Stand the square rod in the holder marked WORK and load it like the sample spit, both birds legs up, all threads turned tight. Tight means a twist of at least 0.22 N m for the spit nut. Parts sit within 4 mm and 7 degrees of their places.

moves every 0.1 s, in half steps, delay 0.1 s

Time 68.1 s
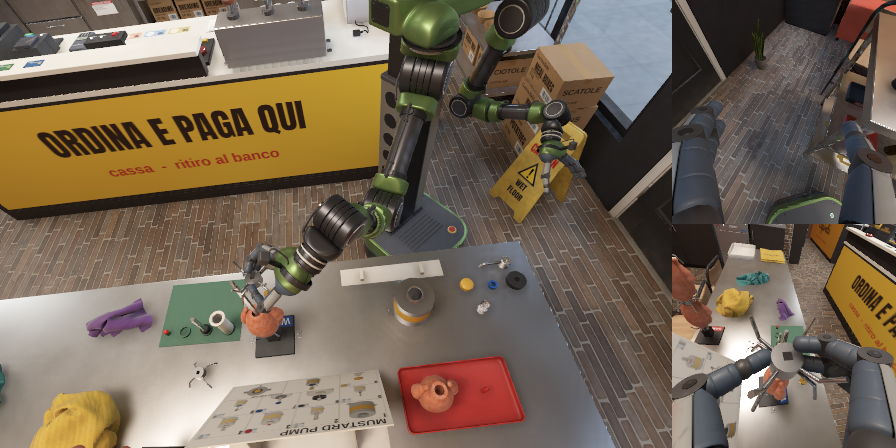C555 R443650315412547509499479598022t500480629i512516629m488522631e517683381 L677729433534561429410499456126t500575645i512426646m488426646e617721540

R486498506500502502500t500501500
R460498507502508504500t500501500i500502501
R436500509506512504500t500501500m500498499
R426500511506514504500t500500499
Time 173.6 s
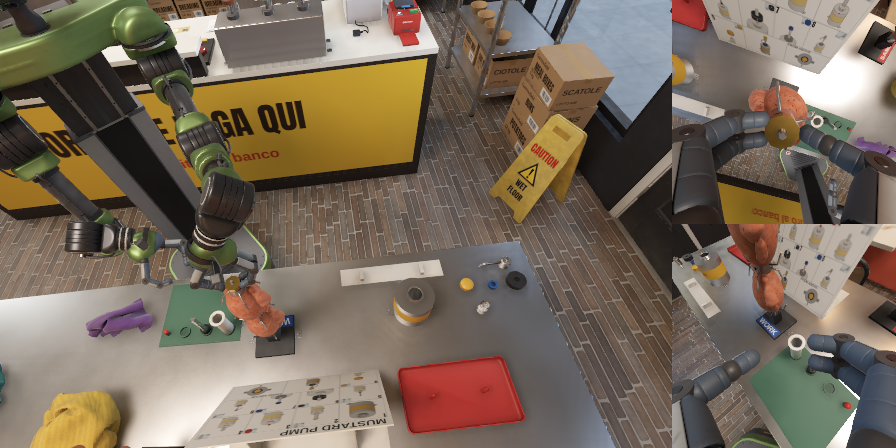C555 R380692341565561456444500417046t500468630i512531630m488531630e292720394 L431661317506598481405500469030t500524629i512477631m488476630e404637404

Lm500499500
L498500504500488498500t500501500i500498500
L498498504500462498500t500501501m500499501
L498500504500434500500t500501501
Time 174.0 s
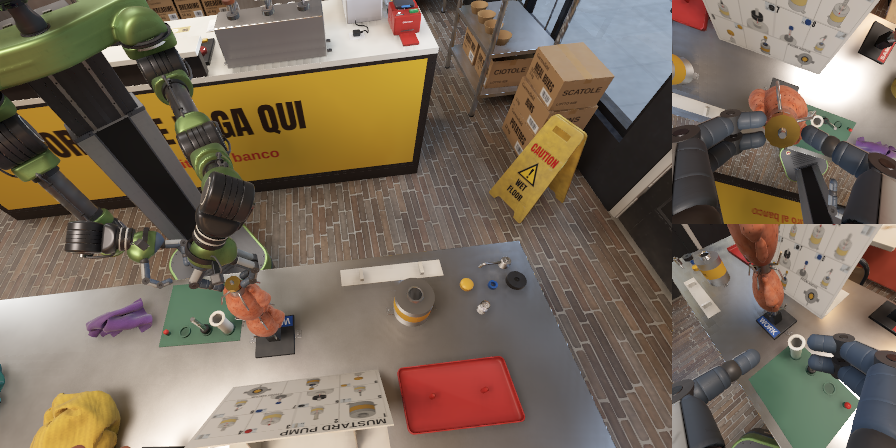C555 R380692341565561456444500417046t500468630i512531630m488531630e292720394 L431661317508598482408501462034t500526629i512474630m488475630e403640404

L498498502498414500500
L498498502498406500500
L498498502498410500500
L498498502498426500500t500492500i500507500m500507500
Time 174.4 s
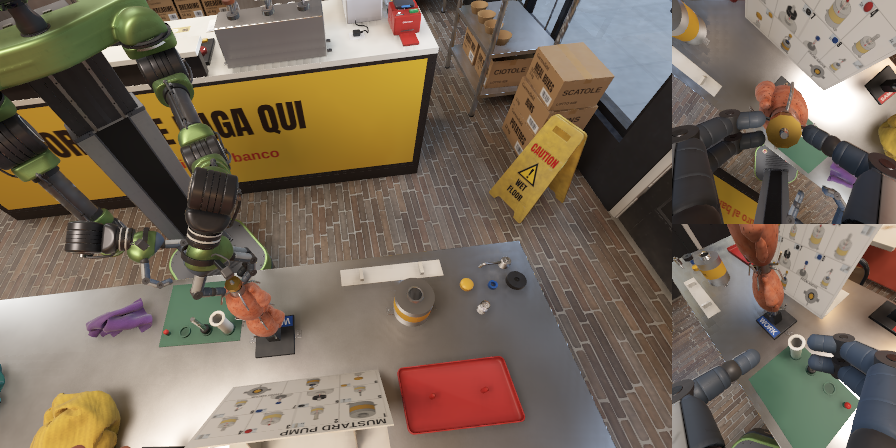C555 R380692341565561456444500417046t500468630i512531630m488531630e292720394 L431661317516598487434500425035t500527629i512474630m488474630e399652404

L498498502500456500500t500498499i500501500m500501500
L498498502500480498500t500492496i500506498m500506498
Lt500487492i500509496m500509496
Lt500481488i500514493m500514493
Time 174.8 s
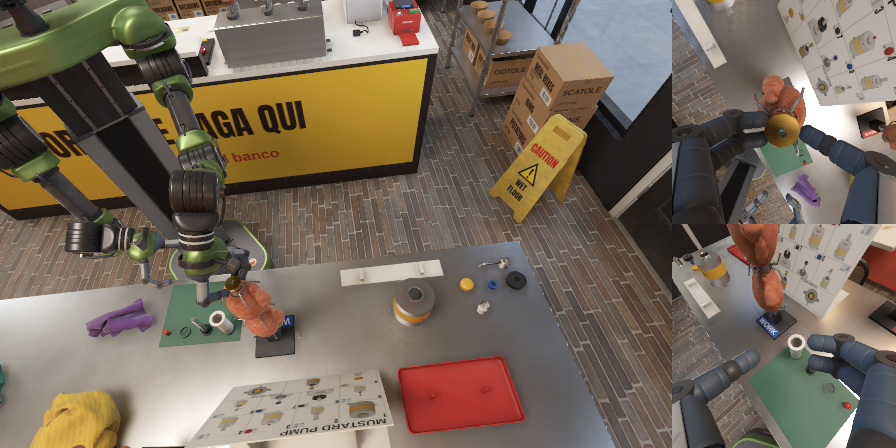C555 R380692341565561456444500417046t500468630i512531630m488531630e292720394 L431661317519598491456500410027t500522628i512478630m488478630e397654404

Lt500484490
L498496504500508500500t500483490i500516493m500515494
L498496504500522500500
L500496504500536502500m500514494
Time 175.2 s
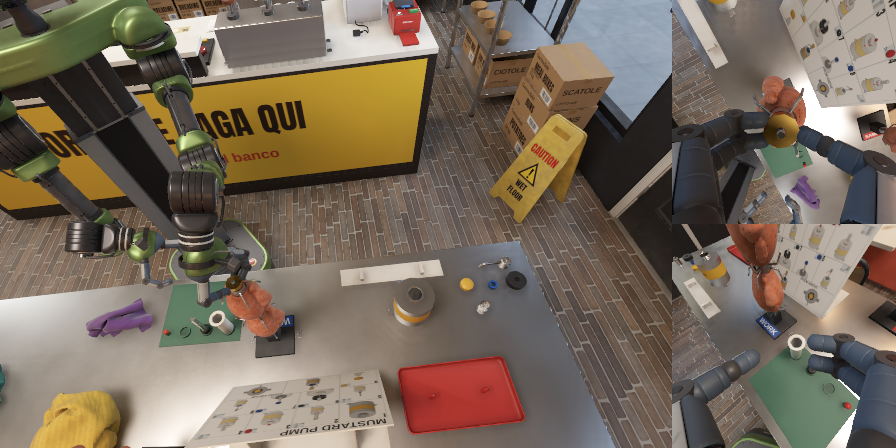C555 R380692341565561456444500417046t500468630i512531630m488531630e293720394 L431661317519598491454501411024t500520627i512478629m488480629e397653404

L500496504498544502500t500484491i500515494m500512495
L500496504498544502500i500516493
L498498504498542500500t500488494i500514494m500507497
L498498504500532500500
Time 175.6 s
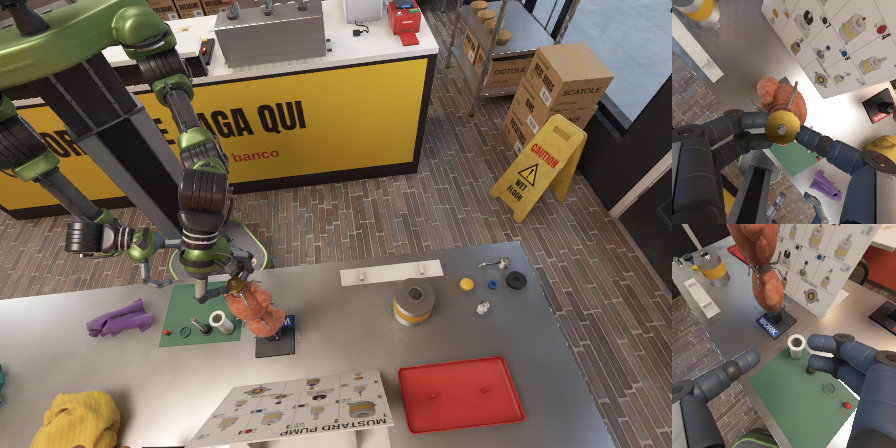C555 R380692341565561456444500417046t500468630i512531630m488531630e292720394 L431661317515598486432500427021t500518627i512477630m488484629e400651404

L500498504500520500500t500487493i500516493m500507496
Lt500484491i500518492m500508496
hold
Lt500483491i500519491m500509496
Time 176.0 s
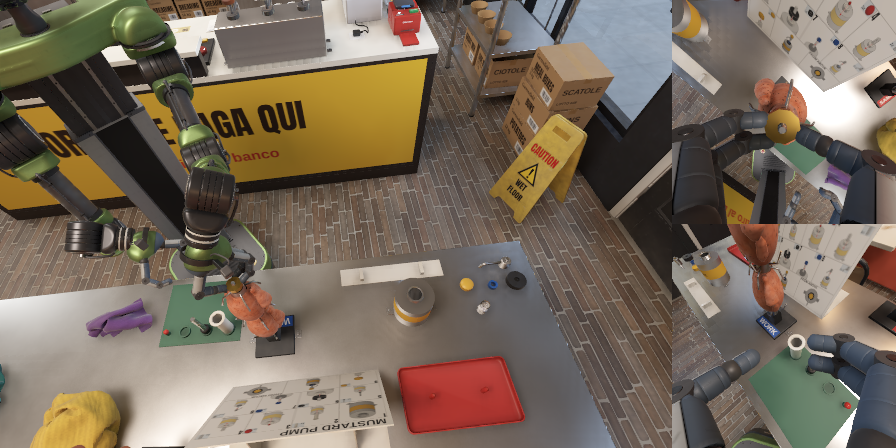C555 R380692341565561456444500417046t500468630i512531630m488531630e292720394 L431661317514598485426500433020t500518627i512477630m488485628e401649404

hold
Lt500490496i500512496m500505498
Lt500499500i500502500m500501500
Lt500501500i500499500m500499500
Lt500502499i500498499m500497499
L500500502t500503499i500497499m500496499
Lt500504500i500496500m500492500
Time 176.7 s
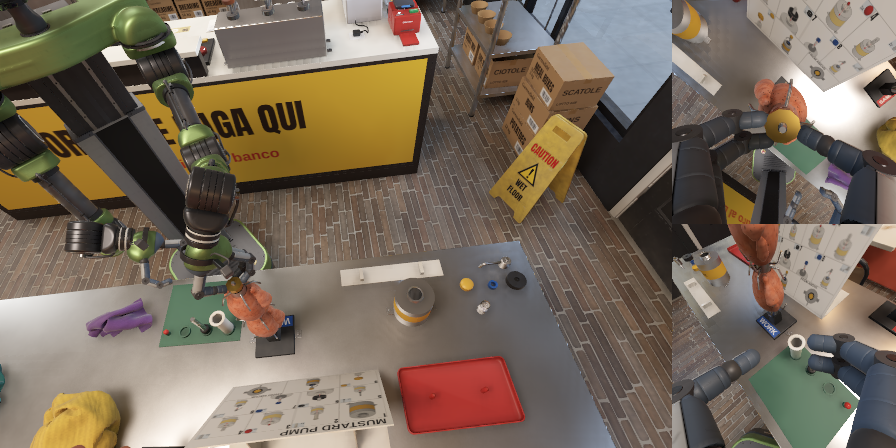C555 R380692341565561456444500417046t500468630i512531630m488531630e293720394 L431661317514598485426500433025t500521628i512475630m488483629e401649404

Lt500506501m500491501
Lt500505502i500500501m500494502
L498498504500492500500t500503501
L498498504500476500500t500501501
